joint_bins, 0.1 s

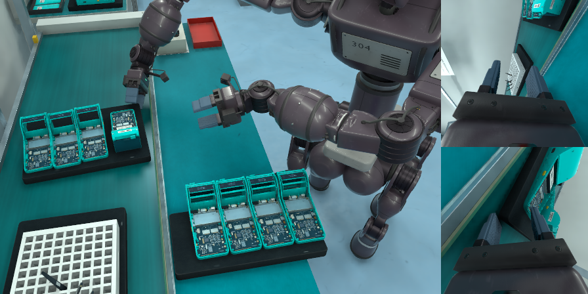R joints 72 106 -98 82 -141 -39 140, 608 -658 40, 73 36 -58, 53 25 81, 57. L joints 109 17 -77 88 2 -49 -7, 694 -302 199, 68 -70 -23, -17 15 -97, 50. Torso joints 108. Camera 1357 229 859, -60 -42 -68, -57 82 0

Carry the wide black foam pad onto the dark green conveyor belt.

126 130 127 129 129 125 126 152 128 128 128 128 128 128 128 135 128
